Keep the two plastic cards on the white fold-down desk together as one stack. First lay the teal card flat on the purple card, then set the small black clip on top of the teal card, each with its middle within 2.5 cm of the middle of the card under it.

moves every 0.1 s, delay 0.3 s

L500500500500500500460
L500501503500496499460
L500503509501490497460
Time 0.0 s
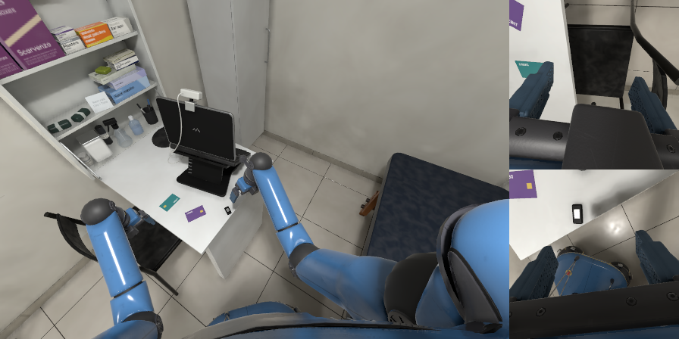C551 R490686368470595508576518562094e539649292 L398686327499599516433512427094e437654253

L501505516502484495500
L501507521502479494500
L501508524501475492460
L501508525501474492464
L501508524502475492500
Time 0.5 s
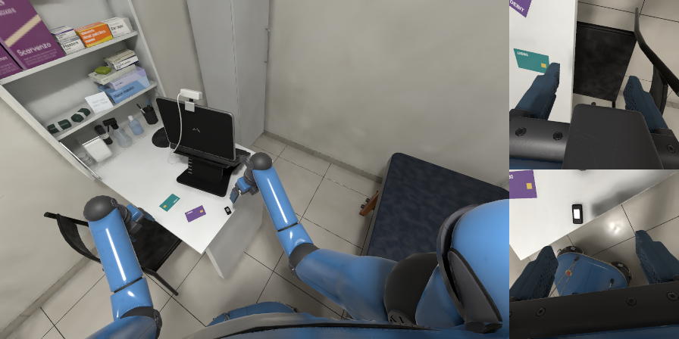C551 R490686368470595508576518562094e539649292 L398688333502598518448516416073e436653255

L502508524502475492500
L501509523501475491500
L501510523500475491500
L501510523500475491500
L501511523500475491500
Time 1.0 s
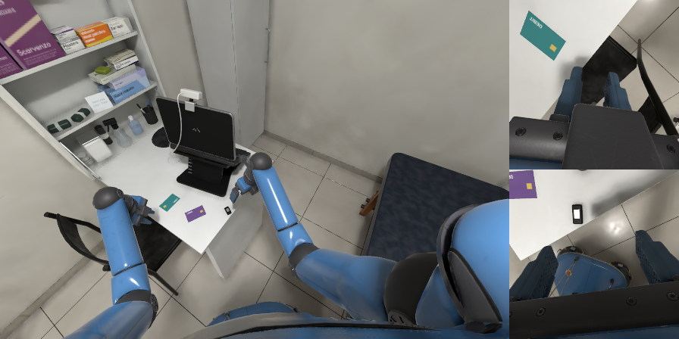C551 R490686368470595508576518562094e539649292 L399693346508597522497522403030e432651263

L501512522499475491500
L501512522499475490500
L501513521499476490500
L501514521499476490500
L501513519499477491500
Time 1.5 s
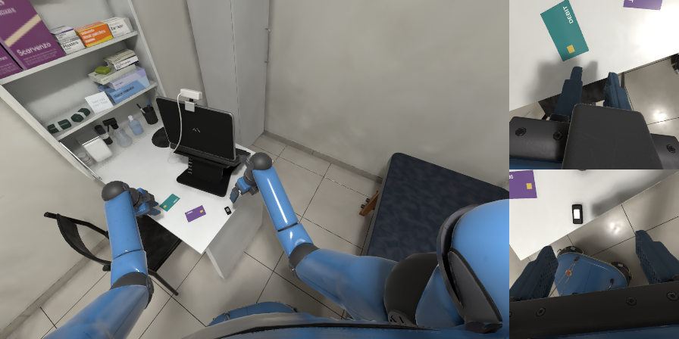C551 R490686368470595508576518562094e539649292 L399700359514596526546517413030e429646272

L501511516499480492500
L501509512499485493500
L500506508499489495500
L500503505499493497500
L500501502
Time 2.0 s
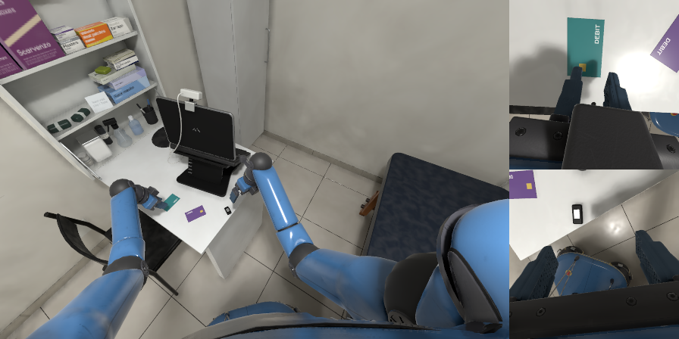C551 R490686368470595508576518562094e539649292 L400707369519594530580503440030e425641281

hold
hold
R500499500
Re500503501 Le501504498
R500499500e499507501 L500499500e501510497
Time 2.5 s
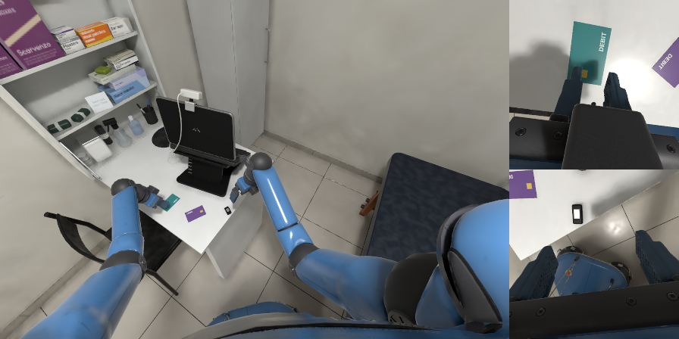C551 R490686368470595508576518562094e539649292 L400709371520593531585499447030e423638284

Re499511503 Le501515497
Re499513504 Le501517497
Re498514504 Le501518498
Re498514505 Le501518498
Re498513504 Le501517499
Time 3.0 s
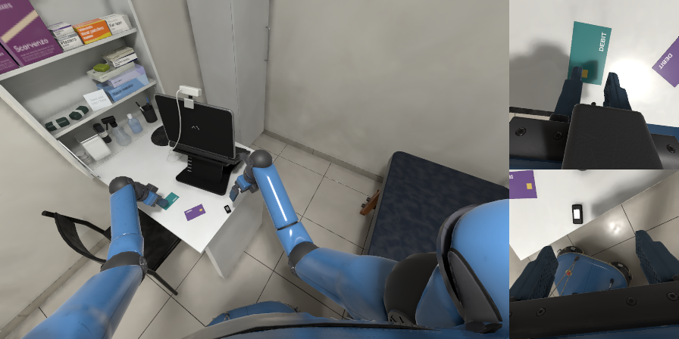C551 R490682368470595508576518562094e538648293 L399705371520593531585500447030e424638283

R500500499e499511503 L500500500e500513499
Re499507502 Le500508499
hold
hold
hold
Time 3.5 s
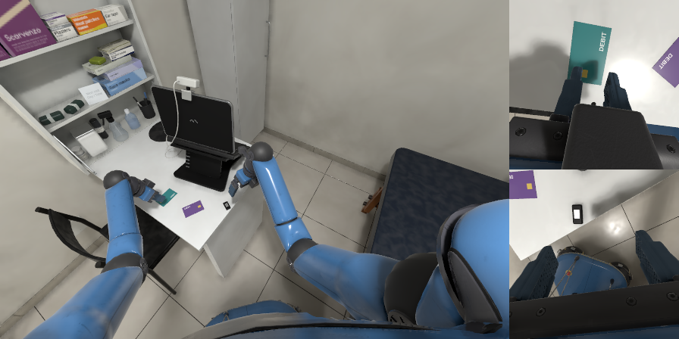C551 R490674368470595508576518562094e537647295 L400697371520593531585500447030e424639282

hold
L498505506501499500500
L496508510
L497506507500499500500
hold
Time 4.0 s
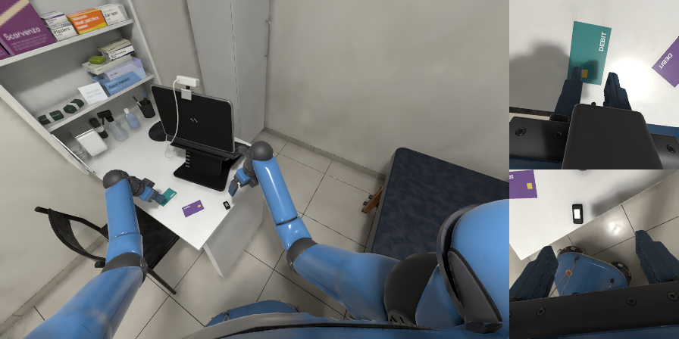C551 R490673368470595508576518562094e537647295 L399697372520593531585500447030e424639282

hold
hold
hold
hold
L505503508
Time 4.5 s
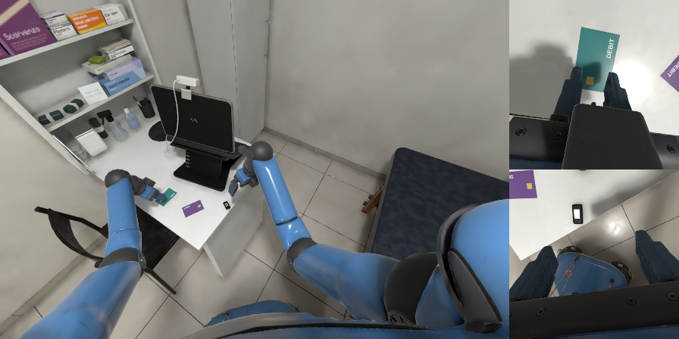C551 R490674368470595508576518562094e537647295 L398699374519593531585500448030e423637285

L509507514
L509511514
L507513511
L505512506
L502510503
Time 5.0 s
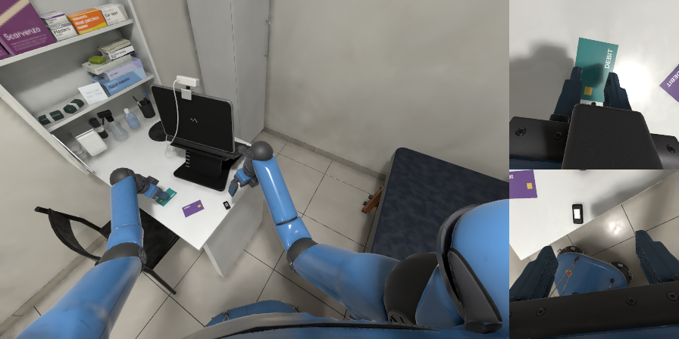C551 R490673368470595508576518562094e537647295 L401701378519593531585500448030e423636287

L500507501
L500504500
L500503498
L499503497
L496503492
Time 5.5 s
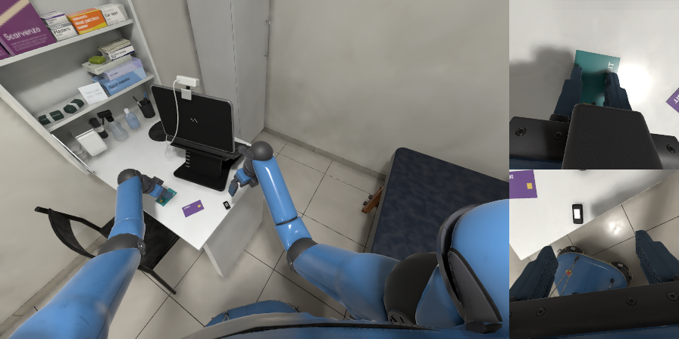C551 R490673368470595508576518562094e537647296 L402706381519593532585500448030e423632292

L492503485
L487503478
L483503473499501500500
L483503472
L483503473
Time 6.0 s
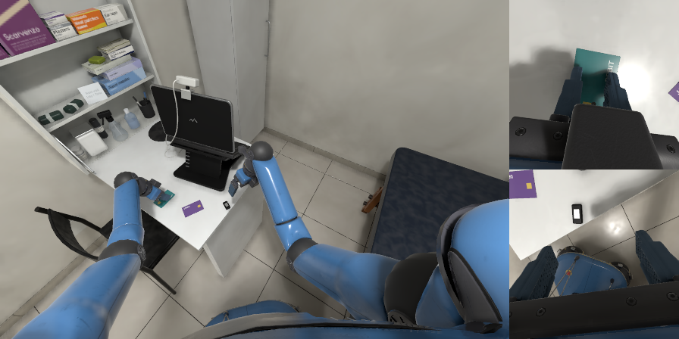C551 R490674368470595508576519562094e537647295 L400706377519593532585500448030e422634289

L485503476
L489503481500501501500
L494503489
hold
L500503498499500500500
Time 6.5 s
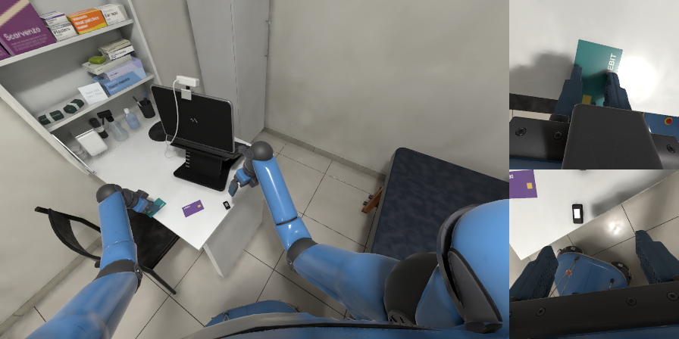C551 R490673368470595508576519562094e537647296 L391706364520593532585500447030e421641279

hold
R500500500 L500502498499500500536
L500498498
L499494497
L494494493500503500500
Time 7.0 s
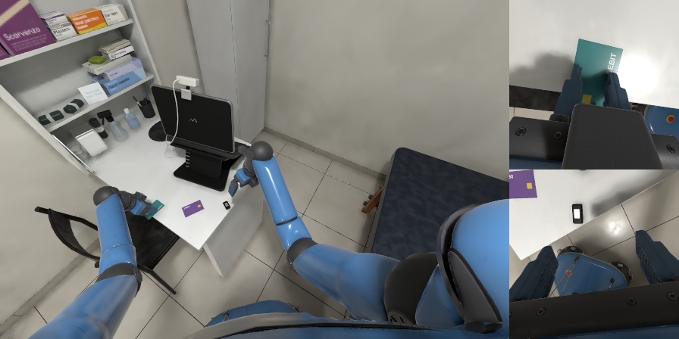C551 R490673368470595508576518562094e537647295 L390706362520593532585500447030e421642277

L490498487500505500500
L491501488500504500500
L494501492500502500500
L497500496500501500500
hold
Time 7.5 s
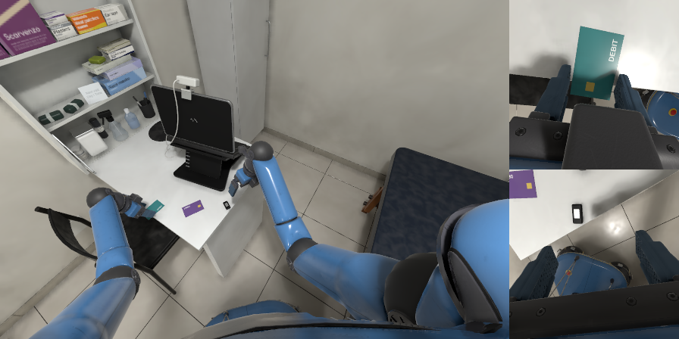C551 R490673368470595508576518562094e537647295 L388705358521593530582500443062e421642275

hold
R499502500502494499460 L501503500
R497504499505487498460 L501507500500499500500
R495505499508480497460 L501506500
R494507499510476496500 L500502500500499500485
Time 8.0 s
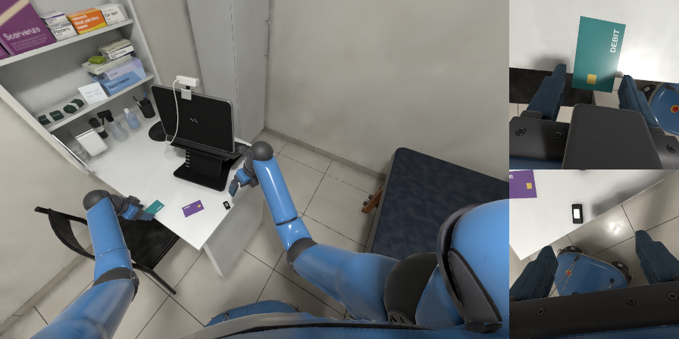C551 R490674368470595508575518563094e537647295 L387705357521593530581500442066e420643274

R494508499510474496460
R494508498510473496469 L500499501
R495507498510474495500 L502494502
R495507499510474495500 L504488504500501500500
R494508499510473495500 L510482506500503500500
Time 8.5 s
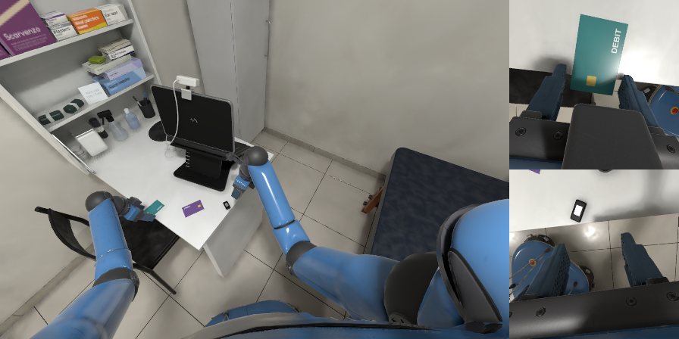C551 R487677368472595511542501591056e537648293 L387707357521593530582500443062e420643274

R494508499509474494500 L518478508500506500497
R494508499509474494500 L528480506499509500500
R494507499509473494500 L538484504499512501500
R495508498509473494500 L543491502499513501500
R495507498509474494500 L545497500499513500500
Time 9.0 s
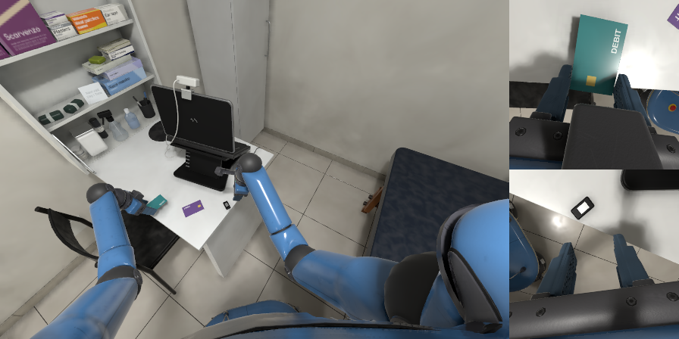C551 R484682367475596516492482598046e536649291 L393699360523593529578500438053e422643275

R494507498509474494500 L545500499499513500500
R494507499509474493500 L543502499500513500500
R494508499508474493500 L535506499500511500500
R494508499508474493500 L524508499500508500500
R494508499508473492500 L513506499499504500500
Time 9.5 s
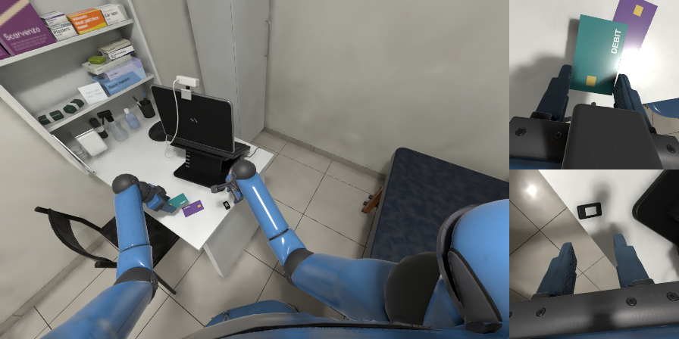C551 R480686366477595520443470577046e535650289 L417696361527594521561500420053e431645275

R494507499508473492500
R494507499508474492500
R494508498508474492500
R494507498508474491500
R494507499508474491500
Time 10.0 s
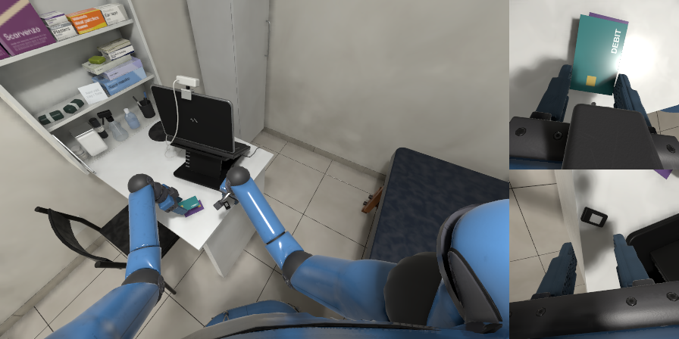C551 R477691366480595524410472534046e534650287 L426698360529594517553500415053e435646275

R494508499507474491500
R495508498507475491500
R495506499506478492500
R496505499505481493500
R497503499504485495500
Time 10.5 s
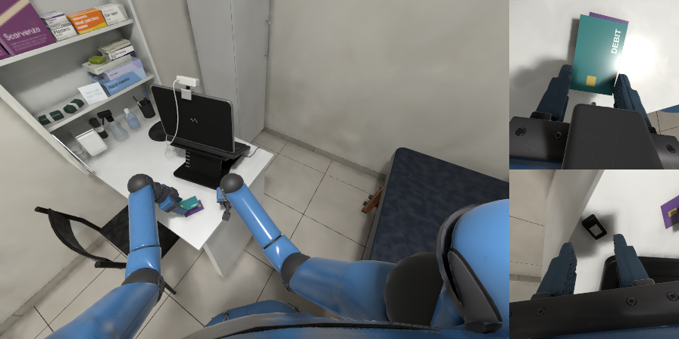C551 R474695365483594529402487482046e533650286 L426698360529594517553500415053e435646275

R498503499503490496500
R499502500501495498500
R499500500
hold
hold
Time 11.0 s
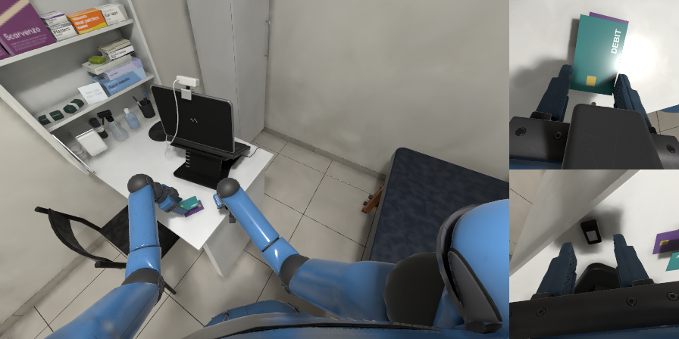C551 R472698365484594531411500454046e532650285 L426698360529594517553500415053e435646275

R499504505500497500500 L506508500500502500500
R498508510500494500500 L512516500500503500500
R498512509500494500500 L509516500
R499514506500495500500 L503513500
R499512502 L500509500
R500508500 L500505500500501500510
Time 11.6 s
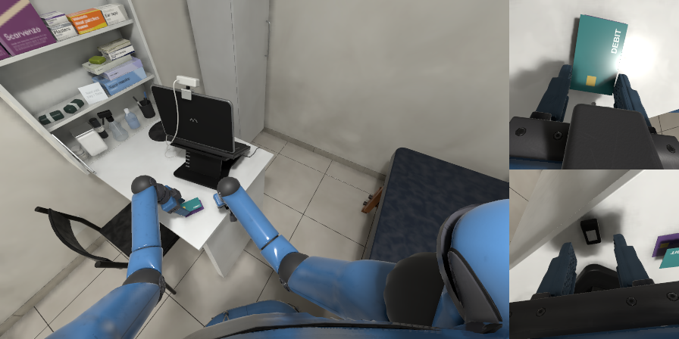C551 R471700367483594530413500450046e531649287 L428702361529594517550499414053e435646275

R500505499
R500504500
hold
hold
R500499499500500500471
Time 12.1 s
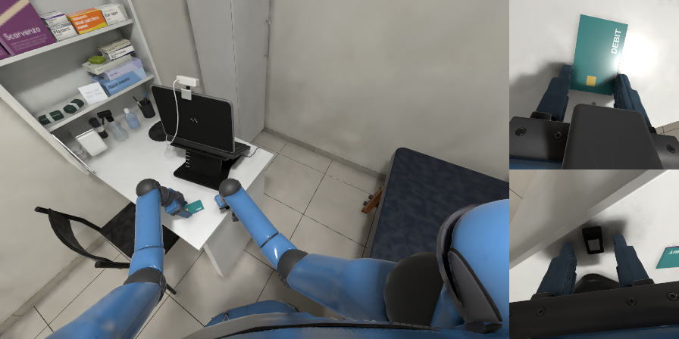C551 R471705368481594529416500446046e531649288 L429706361530594516550499413053e436646275

L500500499
hold
R500500500
hold
hold
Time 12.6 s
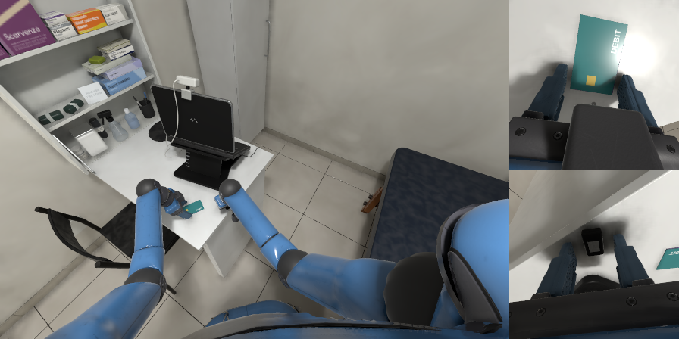C551 R471706368481594529416500446046e531649288 L429706360530594516550499413063e436646275

hold
R500500500500500500495
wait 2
R500493500 L500491500
R497486500 L499481499501499501500
R487481499500497500500 L495467496503499505500
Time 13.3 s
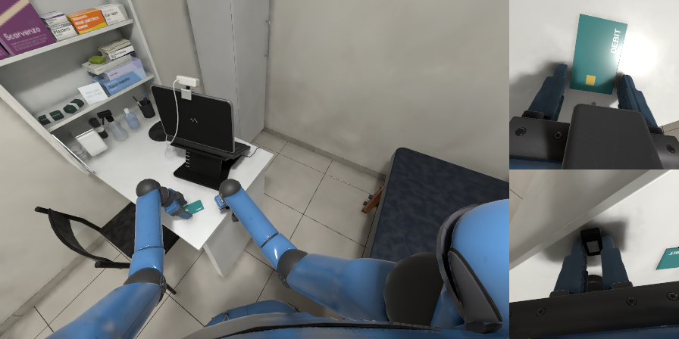C551 R471706368481594529416500446021e531649288 L429706360530594516550499413063e436646275

R476480497500494500500 L490458491505499509500
R465485496500492500500 L485455486506498511500
R457495495500490500500 L481457481506498511500
R454500496500490500500 L479459479506498511500
R455502496500491500500 L478461479506498511500
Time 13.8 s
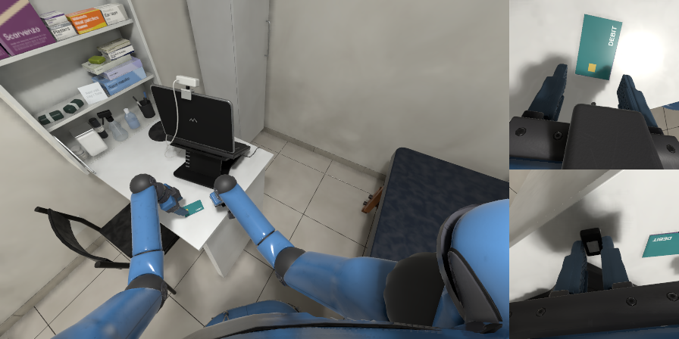C551 R465698368480594528418500442021e528647289 L427693358522595521551507414063e437648271

R460503496500492501500 L480465480506498510500
R466502497500493501500 L484470483505499509500
R475501498500495500500 L488478487503499507500
R483500498500496500500 L491484491502499505500
R491500499 L495492496
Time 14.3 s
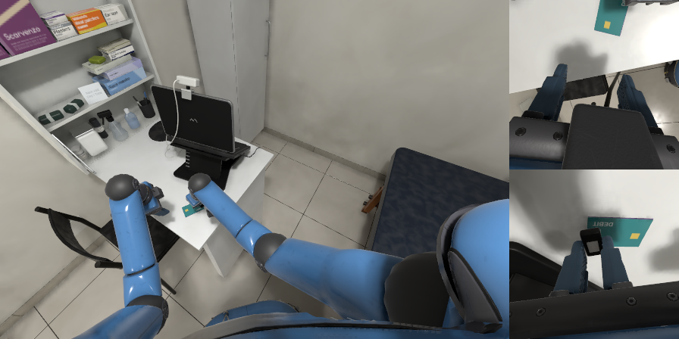C551 R442698365476594524429500429021e514639296 L416671347501594533551528418063e439652261

hold
L500500500
hold
R501501499
R501508499
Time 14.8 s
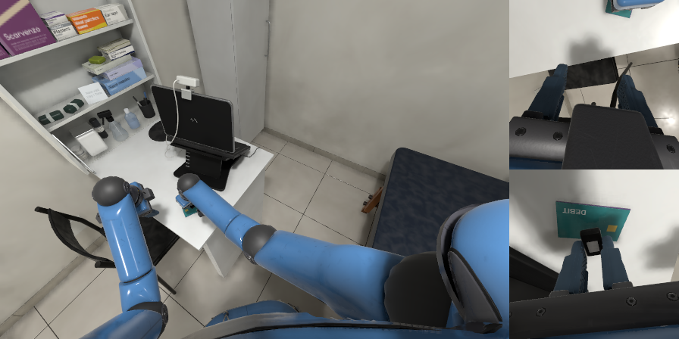C551 R433699365474594523434500425021e508633299 L412664343494593536549534420063e439653260

R501514500
R501513501
R501509500
R500505500
R500503500501500500517
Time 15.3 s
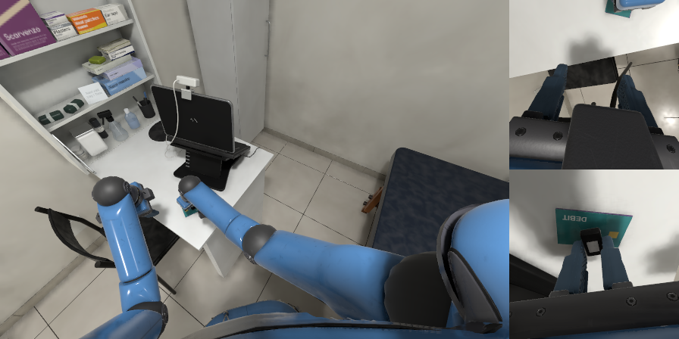C551 R433702365474594523434500425021e508633299 L412664343494593536549534420063e439653260

hold
hold
R500500500
hold
hold
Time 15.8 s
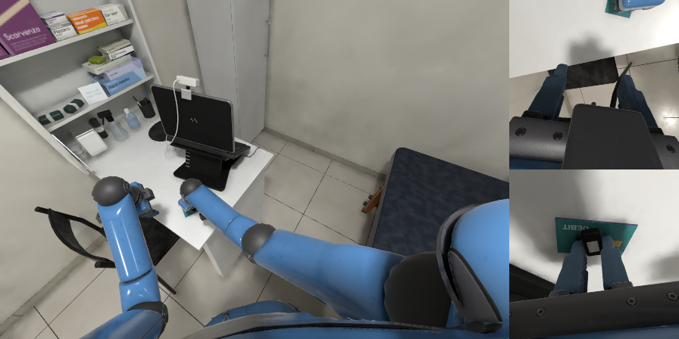C551 R434705365474594523434500425021e507633299 L412664343494593536549534420063e439653260

hold
hold
R500493499
R501486499500500500540
R503478497500500500540
R506472495499500500540
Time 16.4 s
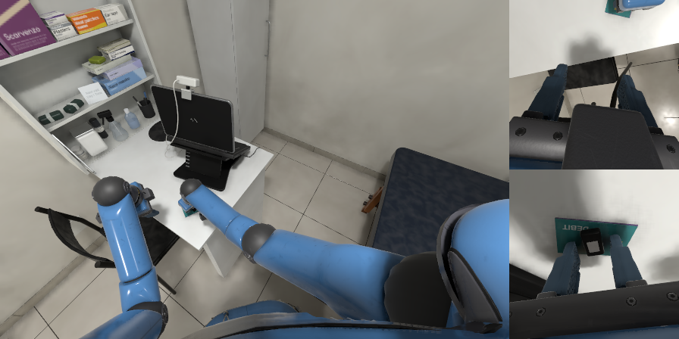C551 R434705365474594523434500425038e507633299 L412664343494593536549534420063e439653260

R509468492500500500540
R513469488500500500528
R515474487
R514479488
R511485490
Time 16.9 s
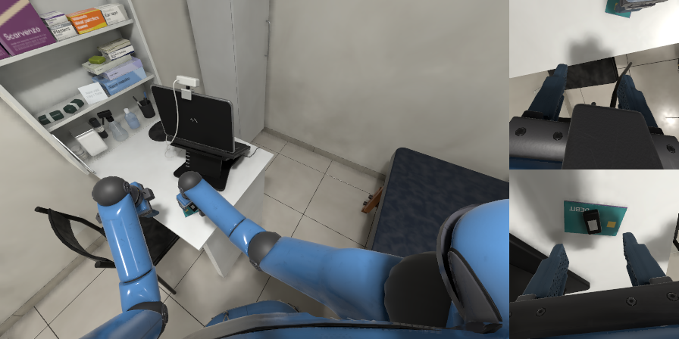C551 R437691362474594524434500425074e511637296 L412664343494593536549534420063e439653260

R508490492
R504495496
hold
hold
hold
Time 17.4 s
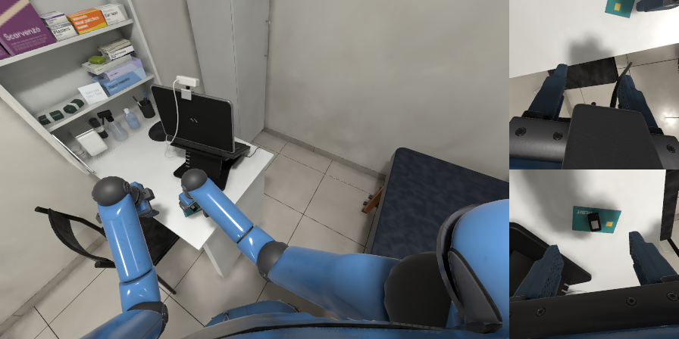C551 R443682356474594523434500425080e517643291 L412664343494593536549534420063e439653260

hold
hold
hold
hold
hold
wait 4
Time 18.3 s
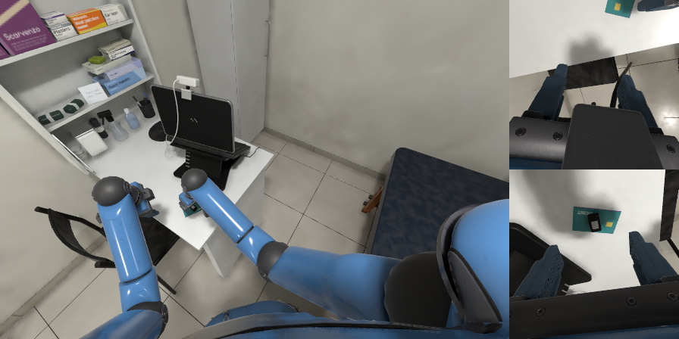C551 R443682356474594523434500425080e517643291 L412664343494593536549534420063e439653260

hold
hold
hold
hold
hold
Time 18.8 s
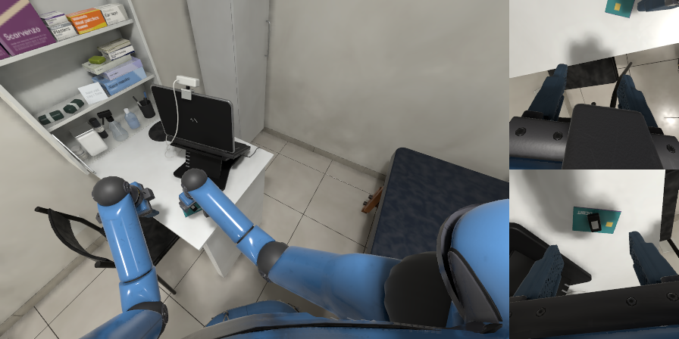C551 R443682356474594523434500425080e517643291 L412664343494593536549534420063e439653260

done
